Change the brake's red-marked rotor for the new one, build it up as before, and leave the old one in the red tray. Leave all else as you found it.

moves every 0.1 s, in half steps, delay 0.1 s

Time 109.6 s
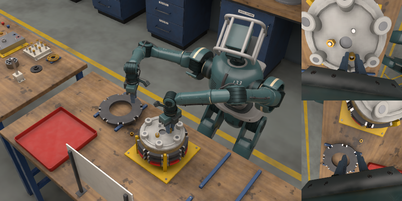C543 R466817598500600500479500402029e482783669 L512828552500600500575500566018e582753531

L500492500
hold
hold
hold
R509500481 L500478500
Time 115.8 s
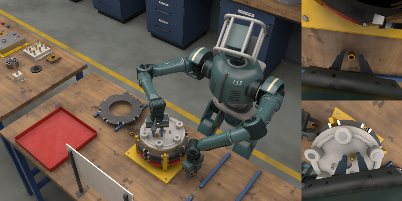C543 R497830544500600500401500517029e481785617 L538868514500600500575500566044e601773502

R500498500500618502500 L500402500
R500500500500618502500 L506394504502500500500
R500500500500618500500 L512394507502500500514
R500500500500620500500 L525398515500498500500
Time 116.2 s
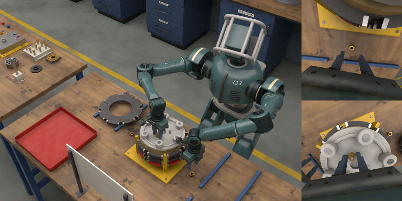C543 R496830544500600500451500587029e481785617 L539847514500600500575500566045e608761502

R500500500500618500500 L537404524
R500500500500618502500 L548408527502496500500
R500500500500618502500 L550416527
R502500500500618500500e500490502 L541434522
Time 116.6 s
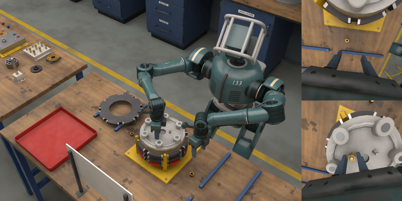C543 R496830544500600500527500596029e481785617 L546828518499600500574500567058e617752503

R500500500500618500500 L529452516500498498500
R498500500500618500500 L515476509
R500502500500618502500
R500500500500618502500
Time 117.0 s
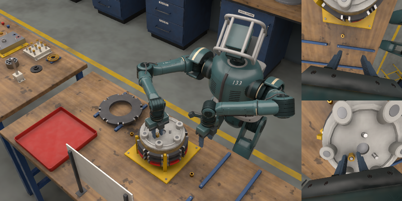C543 R496830544500600500596499528029e481783618 L553817522500600500573500568058e624746504

R500498500500618500500
R500500500500618500500
R500500500500618502500
R500500500500618502500
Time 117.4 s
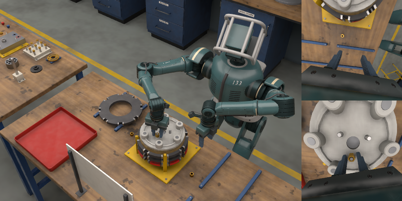C543 R496830544500600500588500453029e481783618 L553817522500600500573500568058e624746504

R500500500500618500500e500492502
R500500500500618500500
R500500500500618500500
R500500500500618500500
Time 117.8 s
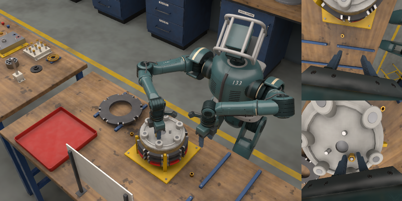C543 R496830544500600500507500400029e481782618 L553817522500600500573500568058e624746504

R500500500500610500471
R500500500500568500500
R500500500500524500500
hold
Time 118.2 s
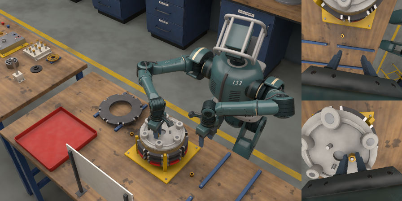C543 R496830544500600500446500416019e481782618 L553817522500600500573500568058e624746504

hold
hold
R500500502500450500500
R500500502500400500500
R500500502500382500500
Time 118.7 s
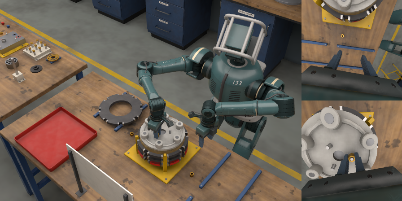C543 R496830544500600500469500405018e481782618 L553817522500600500573500568058e624746504

R500500502500382500500e500498500
R500500500500382500500
R500500500500382500500
R500500500500382500500
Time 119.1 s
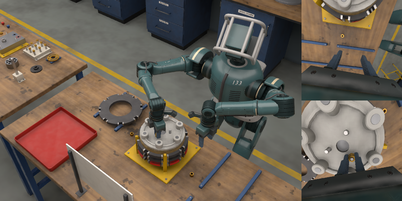C543 R496830544500600500555500416018e481782618 L553817522500600500573500568058e624746504

R500500500500382500500
R500500500500382500500
R500500500500382500500
R502500500500382500500
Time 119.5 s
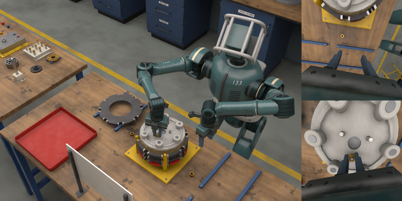C543 R496830545500600500600500490018e481784618 L553817522500600500573500568058e624746504

R502500498500382500500
R502500498500380500500
R502500500500380500500
R502500500500382498500
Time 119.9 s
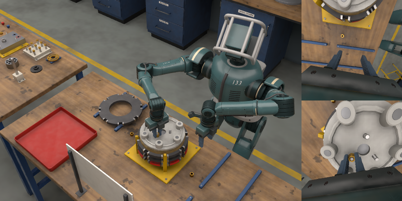C543 R496830544500600500577500563018e481784618 L553817522500600500573500568058e624746504

R504500500500382498500e500496500
R504500500500382500500
R504500500502382500500
R504500500502382498500
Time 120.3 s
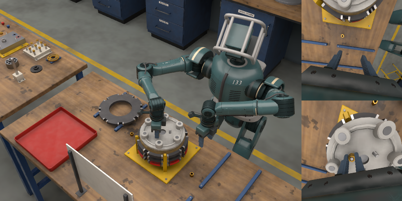C543 R496830544500600500499500600018e481784618 L553817522500600500573500568058e624746504

R504500502500380498500
R504500502500380500500
R504500502502382500500
R504500502502382500500
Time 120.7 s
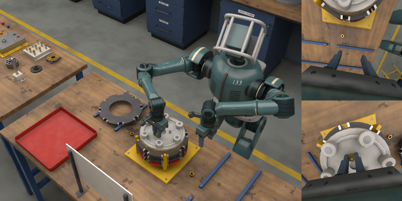C543 R496830544500600499421500561018e481785618 L553817522500600500573500568058e624746504

R502500502502390500511
R502500502502432500500
R502500502502476500500
R500500502500496500500
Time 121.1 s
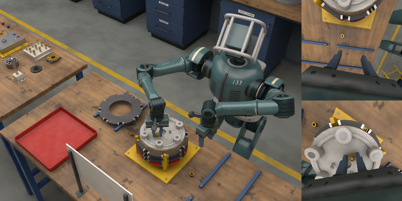C543 R496829544500600500400500491029e481786617 L553817522500600500573500568058e624746504

R500500500500508500500
R500500500500550500500
R500500500500594500500
R500500500500614500500
